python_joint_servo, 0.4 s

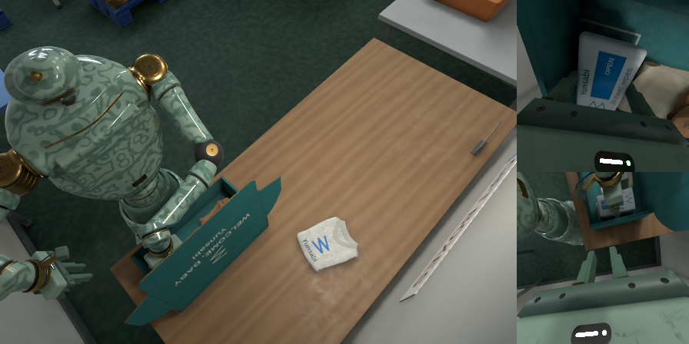R joints 85 67 -52 118 152 -123 8, 406 -267 287, 0 34 -94, 100 -1 0, 25. L joints 73 -2 -81 79 87 -99 -72, 471 -113 50, 14 -18 -97, 3 98 -18, 85. Torso joints 297. Base. Camera 914 -32 1128, -39 29 -87, 71 70 -9
right.servo_j([1.488, 1.167, -0.911, 2.058, 2.662, -2.148, 0.135])
right.gripper.move(0.025)
left.servo_j([1.275, -0.033, -1.413, 1.387, 1.521, -1.722, -1.264])
left.gripper.move(0.085)
torso.move(0.297)
base.move(0.000, 0.000, 0.000)

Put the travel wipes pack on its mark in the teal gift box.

left.servo_j([1.251, -0.051, -1.422, 1.348, 1.483, -1.687, -1.293])
left.gripper.move(0.082)
